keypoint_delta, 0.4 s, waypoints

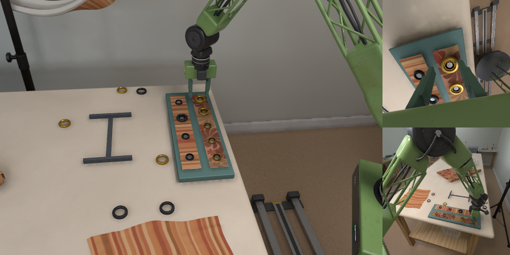R 56 738 1122, 0 100 0, 99 0 14, 52. Base. Camera 784, 2 62 78, 100 -4 0

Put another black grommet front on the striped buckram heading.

R351490555 B500500500
